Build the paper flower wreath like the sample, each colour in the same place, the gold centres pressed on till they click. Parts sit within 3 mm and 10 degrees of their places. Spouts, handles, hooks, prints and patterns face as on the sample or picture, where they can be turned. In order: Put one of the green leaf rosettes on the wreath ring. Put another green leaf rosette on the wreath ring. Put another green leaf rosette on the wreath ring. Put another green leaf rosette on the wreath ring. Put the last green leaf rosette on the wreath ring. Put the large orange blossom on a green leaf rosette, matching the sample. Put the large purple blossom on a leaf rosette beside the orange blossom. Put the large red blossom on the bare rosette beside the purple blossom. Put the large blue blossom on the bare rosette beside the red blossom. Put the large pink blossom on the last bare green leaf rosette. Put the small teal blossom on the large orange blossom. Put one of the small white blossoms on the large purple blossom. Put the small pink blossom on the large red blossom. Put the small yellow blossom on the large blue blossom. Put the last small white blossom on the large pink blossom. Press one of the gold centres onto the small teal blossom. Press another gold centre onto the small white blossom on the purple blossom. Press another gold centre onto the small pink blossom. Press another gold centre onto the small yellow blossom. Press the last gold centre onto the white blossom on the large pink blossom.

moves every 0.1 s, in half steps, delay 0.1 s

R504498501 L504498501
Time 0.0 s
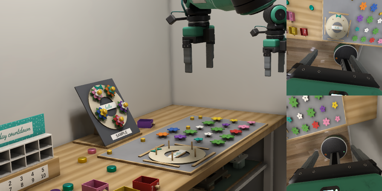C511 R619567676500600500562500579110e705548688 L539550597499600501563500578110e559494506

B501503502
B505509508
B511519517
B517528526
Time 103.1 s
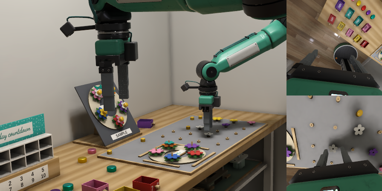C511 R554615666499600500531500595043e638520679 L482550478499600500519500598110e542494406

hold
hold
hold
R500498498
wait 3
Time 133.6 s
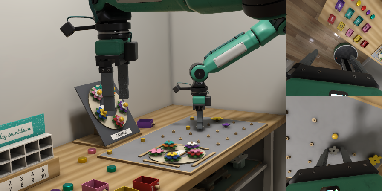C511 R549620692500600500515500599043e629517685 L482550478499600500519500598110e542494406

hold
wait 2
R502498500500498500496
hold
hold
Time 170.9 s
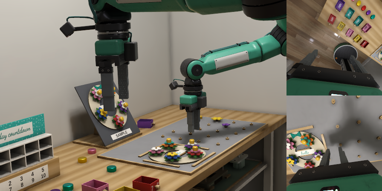C511 R539610649500600500557500582029e628533669 L482550478499600500519500598110e542494406

R511498615
R511500615
R511500615
R512498613
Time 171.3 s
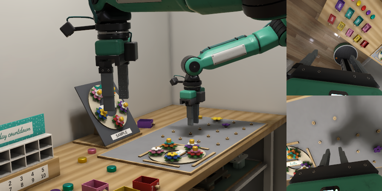C511 R541610673500600499557501582029e630525677 L482550478499600500519500598110e542494406

R512498613
R510498612
R510498612
R511498615
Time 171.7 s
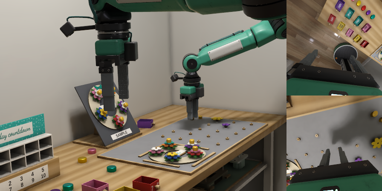C511 R543610697500600499557501582029e628519683 L482550478499600500519500598110e542494406

R511498615
R510498612502500500500
R512500611
R512512600
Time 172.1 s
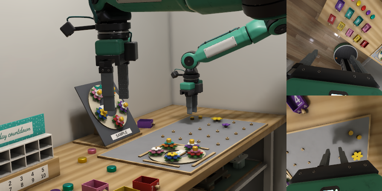C511 R545610720500600499557501582029e623516687 L482550478499600500519500598110e542494406

R509522588
R506524558
R505518538502500498500
R505510517
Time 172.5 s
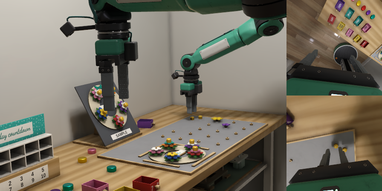C511 R546615734500600499557501582029e615518687 L482550478499600500519500598110e542494406

hold
hold
hold
hold
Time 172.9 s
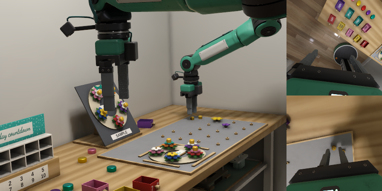C511 R546615735500600500557500582029e614518686 L482550478499600500519500598110e542494406

hold
R501496496
R499496496
hold
hold
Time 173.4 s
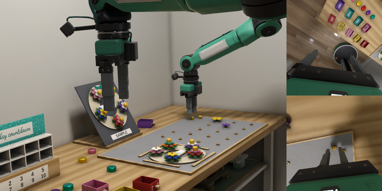C511 R546615735500600500557500582029e614518686 L482550478499600500519500598110e542494406

R502498498
hold
R502504498
R505514497
R505522497
R504520499
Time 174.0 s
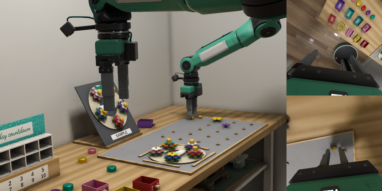C511 R546618734500600500558500582029e613520685 L482550478499600500519500598110e542494406

R502514498
R502508498
hold
hold
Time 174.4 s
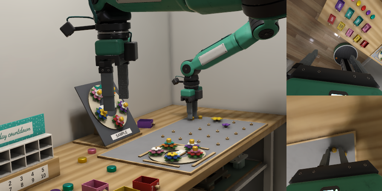C511 R546620734500600500558500582029e612521684 L482550478499600500519500598110e542494406

R500498498
R502498498500500500471
hold
hold
hold
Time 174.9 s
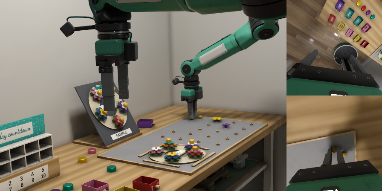C511 R546620734500600500558500582016e612521684 L482550478499600500519500598110e542494406

hold
hold
R500482498
R501464496
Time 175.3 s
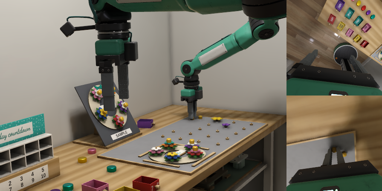C511 R546619734500600500557500582016e612520685 L482550478499600500519500598110e542494406

R498452487
R496450471
R491458445
R485468423
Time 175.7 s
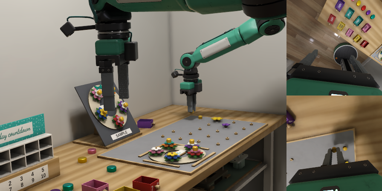C511 R545610729500600500558500582016e620516688 L482550478499600500519500598110e542494406

R480484406e523500497
R477494395500500502500e516506491
R478500389
R478500387
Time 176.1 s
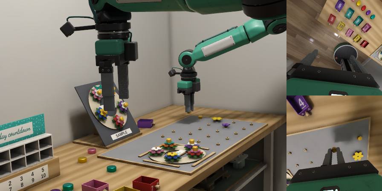C511 R540608708500600501558500582016e624517686 L482550478499600500519500598110e542494406

R478498389
R477498391
R478500387498500500500
R477498391
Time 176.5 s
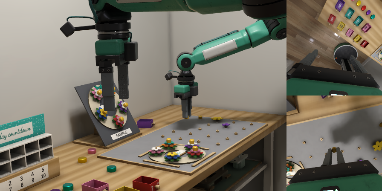C511 R535608685500600500558500582016e624523681 L482550478499600500519500598110e542494406

R477498391
R477498391
R478500387
R478498389
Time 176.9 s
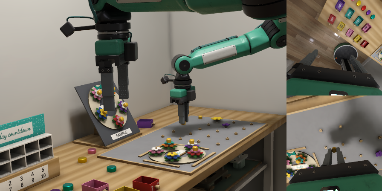C511 R530608662500600500558500582016e621531673 L482550478499600500519500598110e542494406

R477498391
R479498392
R479500392
R478498389
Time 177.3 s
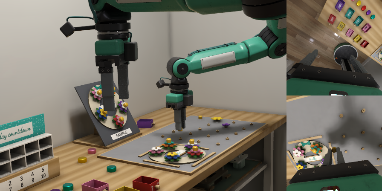C511 R525608640500600500558500582016e615538663 L482550478499600500519500598110e542494406

R478498389
R479498392500500502500
R477500391
R479500394e459526441
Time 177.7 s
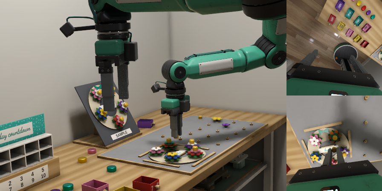C511 R520608617500600500558500582016e608546650 L482550478499600500519500598110e542494406

R481504404
R484510417
R488510438
R495508462
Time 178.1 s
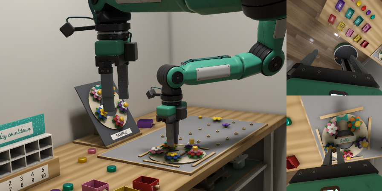C511 R516610599500600501558500582016e601549639 L482550478499600500519500598110e542494406

R499504484
hold
R502498502
hold
